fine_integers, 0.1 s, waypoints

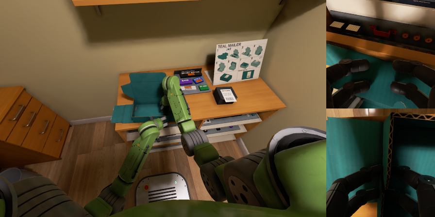R 558 -109 785, 5 3 -100, 0 100 3, 0, tips 19 -1 141, 18 13 141, -18 7 134, -18 -8 135. L 462 -28 798, 58 -19 -79, -2 97 -25, 30, tips 18 23 131, 18 -23 130, -18 -23 131, -18 23 130. Base. Camera 103 -10 1475, 56 -8 -82, -15 -99 0
55846,-10923,78500,61,30958,480,0,1922,-83,14122,1842,1252,14109,-1842,661,13353,-1842,-757,13454,46247,-2802,79843,-1210,25023,-3056,3010,1809,2318,13066,1842,-2292,13032,-1842,-2335,13102,-1842,2294,13042,0,0,0

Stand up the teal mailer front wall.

55889,-10849,77367,106,30969,542,0,1688,901,13517,1842,-53,13530,-1842,-257,12948,-1842,201,13030,45483,4601,83081,33,26037,-2336,3079,1807,2359,13113,1842,-2315,13042,-1842,-2361,13111,-1842,2380,13037,-11,-24,-1
